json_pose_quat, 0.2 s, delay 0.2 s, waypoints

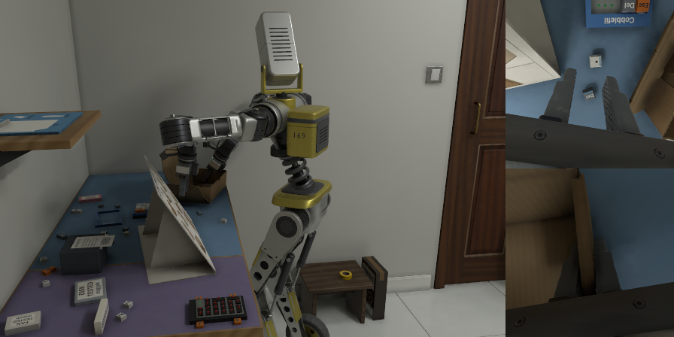R 462 -107 30, 58 13 -80, 31 -95 7, 11. L 325 248 104, 19 -2 -98, 35 -93 9, 30. Base. Camera -650 1593 685, 43 -85 -29, -89 -45 -1
{"right": {"position": [0.462, -0.107, 0.030], "rotation": [0.017, -0.936, -0.162, -0.313], "gripper": 0.011}, "left": {"position": [0.325, 0.248, 0.104], "rotation": [0.027, 0.979, 0.182, 0.093], "gripper": 0.030}, "base": [0.000, 0.000, 0.000]}

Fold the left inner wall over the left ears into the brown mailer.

{"right": {"position": [0.463, -0.107, 0.024], "rotation": [0.016, -0.936, -0.162, -0.314], "gripper": 0.009}, "left": {"position": [0.356, 0.208, 0.096], "rotation": [0.181, 0.972, 0.106, 0.106], "gripper": 0.061}}
